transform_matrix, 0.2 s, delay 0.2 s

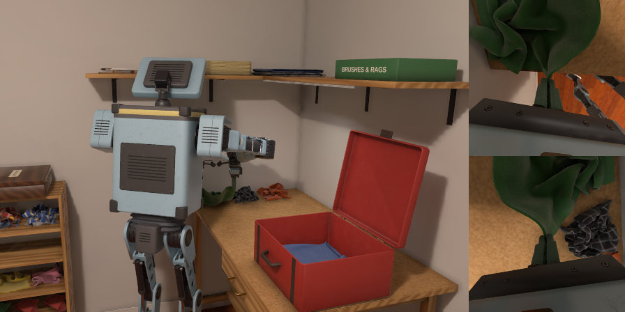R 517 -199 118, 7 2 -100, 93 35 8, 3. L 441 -13 114, 8 3 -100, -93 -36 -8, 3. Base. Camera -1640 -736 767, 95 24 -21, 25 -97 2
right matrix: -0.348 0.935 0.073 0.517 0.937 0.348 0.023 -0.199 -0.004 0.076 -0.997 0.118; gripper: 0.003
left matrix: 0.363 -0.928 0.080 0.441 -0.932 -0.362 0.026 -0.013 0.005 -0.084 -0.996 0.114; gripper: 0.003
base: 0.000 0.000 0.000

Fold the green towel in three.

right matrix: -0.320 0.947 0.031 0.516 0.948 0.320 0.006 -0.196 -0.004 0.031 -0.999 0.164; gripper: 0.001
left matrix: 0.332 -0.943 0.032 0.444 -0.943 -0.332 0.009 0.000 0.002 -0.034 -0.999 0.161; gripper: 0.000
